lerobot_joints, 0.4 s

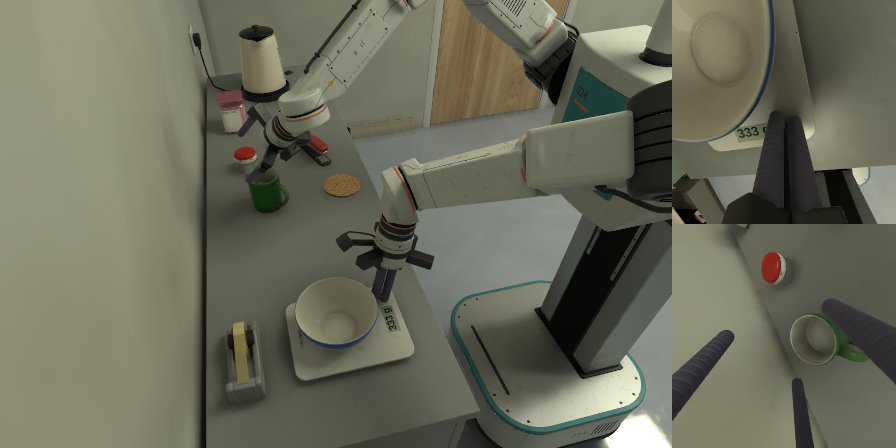R joints 135 3 16 86 90 60 122, 776 -283 950, 44 -54 -72, -90 -26 -35, 116. L joints 127 20 43 109 -62 -63 89, 589 101 833, 21 11 -97, -3 -99 -12, 8. Torso joints 645. Camera 758 614 1524, -13 -72 -68, -98 22 -4
{"right_j1.pos": 135.0, "right_j2.pos": 3.2, "right_j3.pos": 15.8, "right_j4.pos": 85.6, "right_j5.pos": 89.7, "right_j6.pos": 60.3, "right_j7.pos": 121.9, "right_grip.pos": 100, "left_j1.pos": 126.9, "left_j2.pos": 20.3, "left_j3.pos": 42.5, "left_j4.pos": 109.4, "left_j5.pos": -61.5, "left_j6.pos": -63.2, "left_j7.pos": 89.3, "left_grip.pos": 7, "t1.pos": 645.4}

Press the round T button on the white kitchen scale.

{"right_j1.pos": 134.1, "right_j2.pos": 3.1, "right_j3.pos": 15.6, "right_j4.pos": 85.4, "right_j5.pos": 89.1, "right_j6.pos": 59.8, "right_j7.pos": 122.8, "right_grip.pos": 100, "left_j1.pos": 130.1, "left_j2.pos": 21.8, "left_j3.pos": 42.6, "left_j4.pos": 110.7, "left_j5.pos": -58.8, "left_j6.pos": -64.5, "left_j7.pos": 87.9, "left_grip.pos": 0, "t1.pos": 645.4}
